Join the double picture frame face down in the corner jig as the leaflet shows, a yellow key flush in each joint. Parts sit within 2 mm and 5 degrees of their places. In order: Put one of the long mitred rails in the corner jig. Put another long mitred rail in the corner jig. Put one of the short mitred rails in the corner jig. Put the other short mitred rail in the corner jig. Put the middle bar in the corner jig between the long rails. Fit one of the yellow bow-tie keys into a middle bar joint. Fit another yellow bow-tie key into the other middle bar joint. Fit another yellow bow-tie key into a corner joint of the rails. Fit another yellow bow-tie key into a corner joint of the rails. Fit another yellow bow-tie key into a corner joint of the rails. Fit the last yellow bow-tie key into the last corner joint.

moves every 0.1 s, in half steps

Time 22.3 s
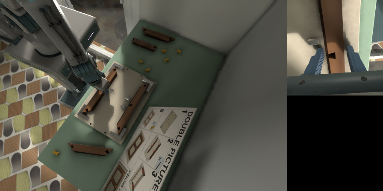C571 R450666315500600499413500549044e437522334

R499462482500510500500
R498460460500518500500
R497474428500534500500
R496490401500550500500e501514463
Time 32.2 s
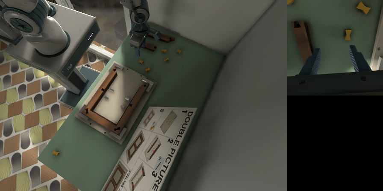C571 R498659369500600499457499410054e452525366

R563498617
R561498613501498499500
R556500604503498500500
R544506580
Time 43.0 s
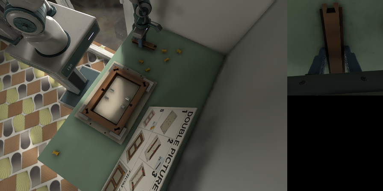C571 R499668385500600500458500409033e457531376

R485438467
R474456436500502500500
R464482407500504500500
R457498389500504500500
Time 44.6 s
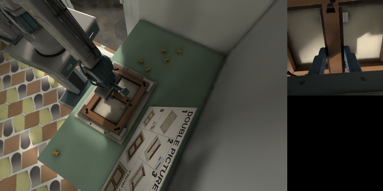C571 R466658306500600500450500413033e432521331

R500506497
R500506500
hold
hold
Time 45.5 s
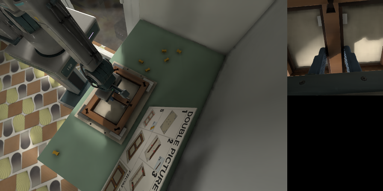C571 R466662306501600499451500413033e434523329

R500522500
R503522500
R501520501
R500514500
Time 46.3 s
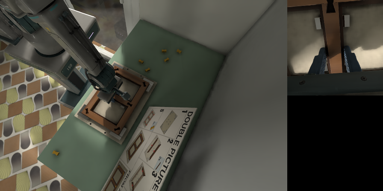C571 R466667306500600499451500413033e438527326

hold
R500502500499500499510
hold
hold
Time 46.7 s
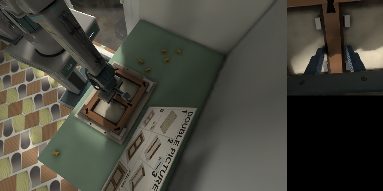C571 R466668306501600499451499413043e439527326

R499500499500500500500
R500496500
R500482500
R503466506500496500497
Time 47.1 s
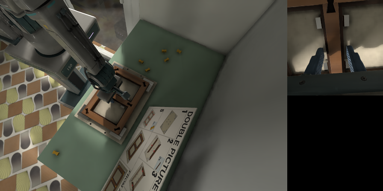C571 R466665306501600499451499413043e438526327

R517460520500484500500
R535464539500466500500
R560478562500444500500
R578492584500426500500
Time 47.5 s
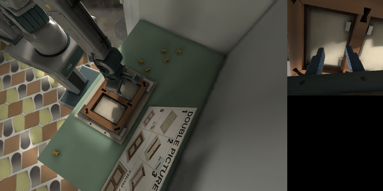C571 R476659316501600499481499402040e436522333

R586500595501418501500
R587500596501416501500
R587500596500416500500
R589500598500416500500
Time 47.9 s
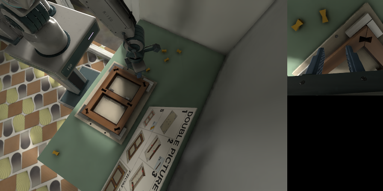C571 R495659337500600500543500410040e445526338

R589500598500416500500
R587500596500416500500
R587498596500414500500
R589498595500416500500
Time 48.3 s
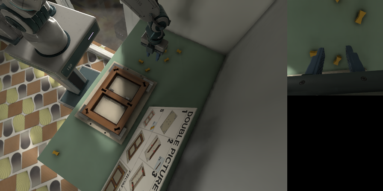C571 R515659358500600500589500455040e456533342

R582500588500422500500
R572502578500432500500
R548510553500454497500
R525516529500476497500
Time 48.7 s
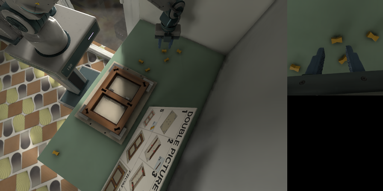C571 R528660373500600499600500496040e467543346

R510512510500490500500
hold
hold
hold
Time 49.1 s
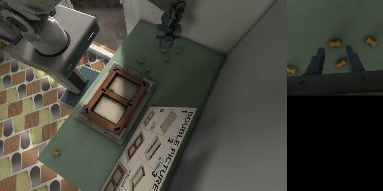C571 R529661374500600499600500499040e468545346

hold
R500514500501500499500
R500526503
R500534503
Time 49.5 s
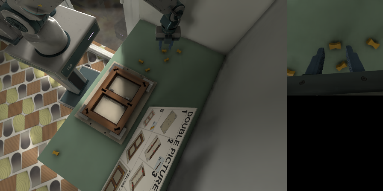C571 R529665374500600500600500499040e469546346

R501532501
R500524500499498499500
R499514501
R499506501
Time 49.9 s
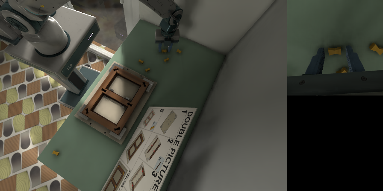C571 R529670374501600499600499500040e471549347

hold
hold
R500500500500500500460
hold
hold
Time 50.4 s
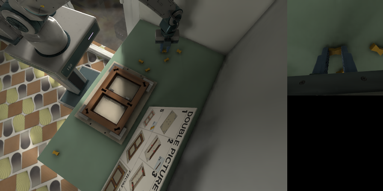C571 R529670374501600499600499500023e472549347

hold
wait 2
R499484499
R497466497e485484487
R490446493500502500500e472468482
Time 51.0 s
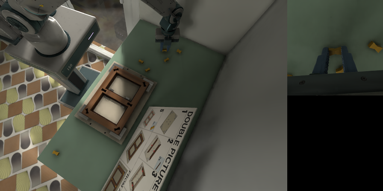C571 R529666374501600499600499500023e470547346

R478436483501504501500e462454484
R453452462501510501500e452448479
R428480442500514500500
R414496428500518500500
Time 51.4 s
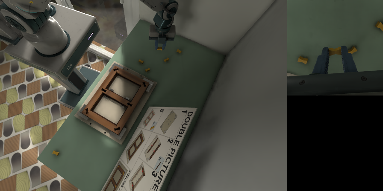C571 R521657368501600499600499494023e460537342

R405498422500518500500
R401500420501520501500
R400500419500520503500
R403500419499518501500
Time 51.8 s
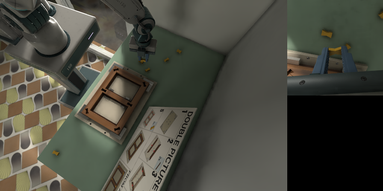C571 R498657349501600500598499478023e446527336

R401500420500518500500
R401502420501520501500
R401502420500520503500
R401500420499520501500
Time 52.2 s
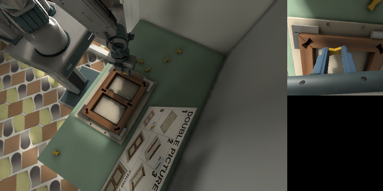C571 R479657334501600500594499466023e432521331

R403500422499520501500
R411500428500518500500
R423500438500514500500
R448500458499510501500
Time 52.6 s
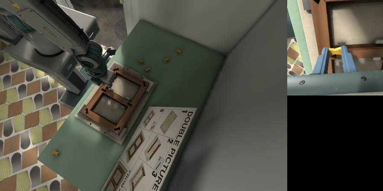C571 R458657318501600500588499453023e420518327

R474502478
R492506491
R497508497
hold
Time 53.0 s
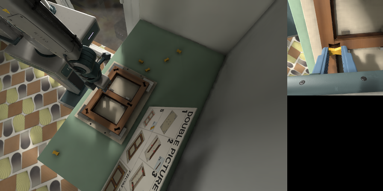C571 R453658314500600499587499451023e419518326

hold
hold
hold
R501508501501502499500
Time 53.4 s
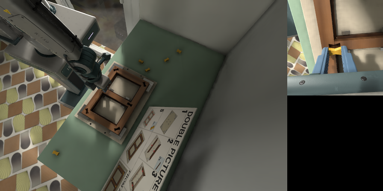C571 R453658314500600499587499450023e419518326

R500514503
R500516503
R500512503
R501508501
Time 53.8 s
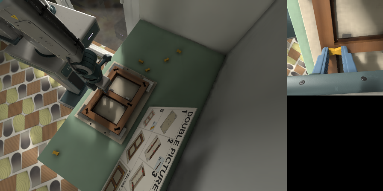C571 R453661314501600500587499450023e422520324

R500504497
R500506497
R500508497
R500506500
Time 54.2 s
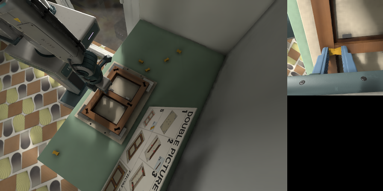C571 R453662314501600500586499450023e423521324

R500504500501500499500
hold
hold
hold
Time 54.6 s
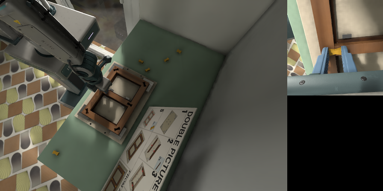C571 R453663314501600500586499450023e423521323

R501500501500500500510
R500500500500500500506
hold
hold
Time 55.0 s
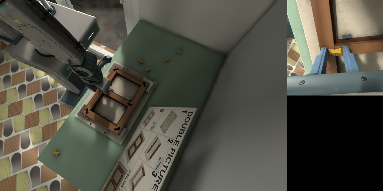C571 R453663314501600500586499450029e423521323

R500496500
R500490500
R500488500500500500484
hold
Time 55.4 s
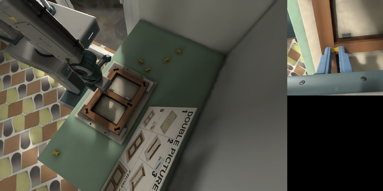C571 R453661314501600500586499450013e421520323

R500498500
hold
R500504500
R500508500
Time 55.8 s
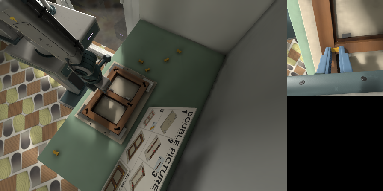C571 R453661314501600500586499450013e421520323

R500512500
R500512500
R500510500
hold
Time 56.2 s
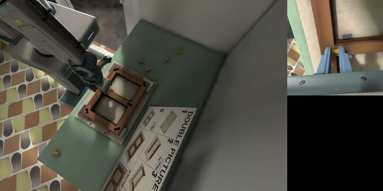C571 R453663314501600500586499450013e423521323

hold
hold
R506492506500500500527
R512480513
R532478533500502500500
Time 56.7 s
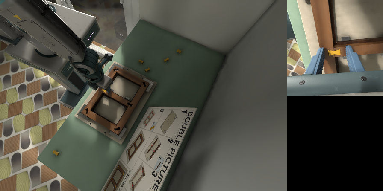C571 R455660316501600500586500449040e422520324

R553484552
R572492569
R582498579500502500500
R585500585
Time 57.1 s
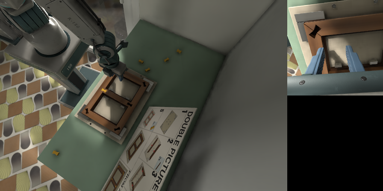C571 R471659331500600500586500448040e431520332

R586500587500502500500
R585500585500504500500
R583500584
R576500576
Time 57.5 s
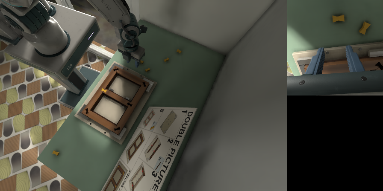C571 R489659350500600500585500447040e444524340

R564502563500502500500
R543510542
R522516523
R507512507
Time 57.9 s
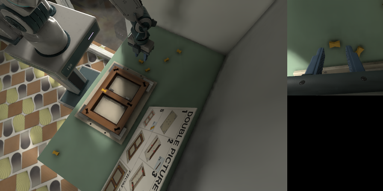C571 R497661357500600500584500446040e451528345

hold
hold
hold
hold
R500512500
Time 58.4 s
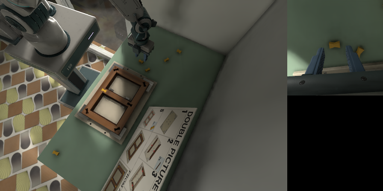C571 R498661357500600500584500446040e452528345

R499526499500500497500
R500532500
R500530500
R500524500
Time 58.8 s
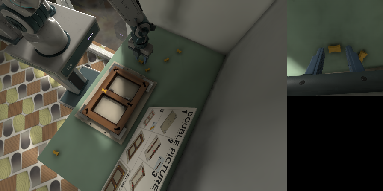C571 R497668357501600500584499446040e456531346

R500516500
hold
hold
R500500500
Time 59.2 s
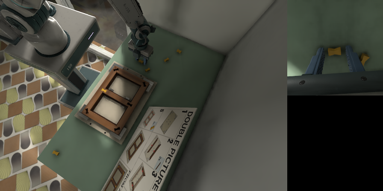C571 R497670357501600500584499446040e457533346

R500500500500498500460
hold
hold
hold
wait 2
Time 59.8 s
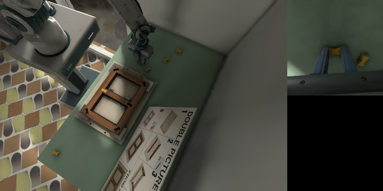C571 R497670357501600500585499447023e457533346

R499482499
R497462497
R495444483
R494436465
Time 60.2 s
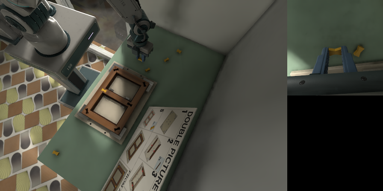C571 R497662356501600499585499447023e452528345

R486456428
R478484393501498501500
R476498374
R474500367499496501500
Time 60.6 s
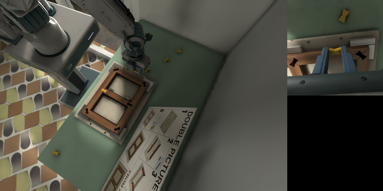C571 R493657335501600500585500447023e442526333

R474500367e460512430
R474500369500498500500
R476500374500498500500
R477500389
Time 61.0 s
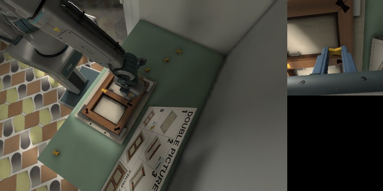C571 R486657304500600500586500449023e433529318

R484502426
R492502460500498500500
R499504484
R501506496
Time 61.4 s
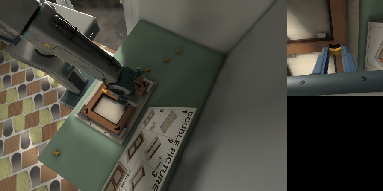C571 R484657296500600500587500450023e430531313

hold
R500502500
hold
hold
R499508501
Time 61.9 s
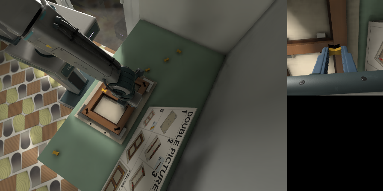C571 R484658296500600500587500450023e430531313

R499516501
R500516503
R500512503
R497508500
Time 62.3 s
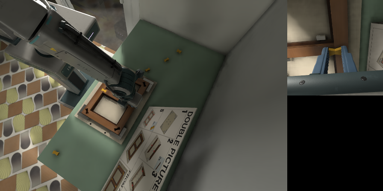C571 R484661297500600500587500450023e432533312

R497506497
R499506496
R501506499
R501504501
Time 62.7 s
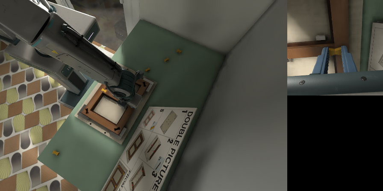C571 R484662296500600500587500450023e432534311

R501504501499500499500
R500504500
hold
hold
R500500500500500500510
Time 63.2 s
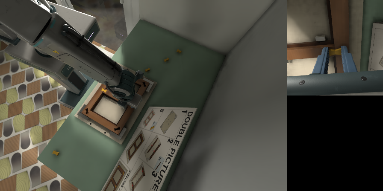C571 R484663296501600500587499450023e433534311

R500500500500500500506
hold
hold
R500496500
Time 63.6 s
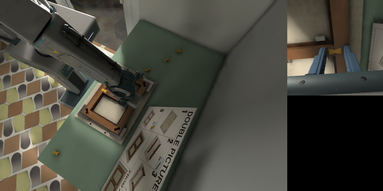C571 R484663296501600500587499450033e433534311

R500490500
R499488499500500500484
hold
R500498500
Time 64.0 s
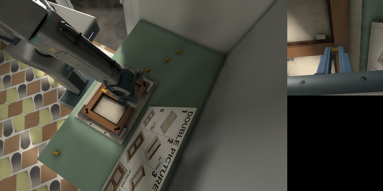C571 R484661296501600500587499450013e432533312

hold
R500502500
R500508500
R500514500
R500514500
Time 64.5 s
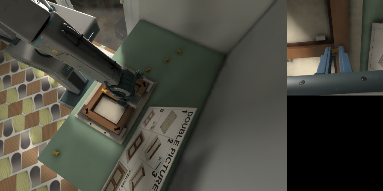C571 R484663296501600500587499450013e433534311

R500508500
hold
hold
R506490506500500500527
R514478517
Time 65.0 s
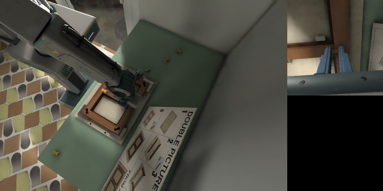C571 R484663296501600500587499450014e433534312

R536476543500502500500
R555484569
R575494589500504500500
R582498599500504500500
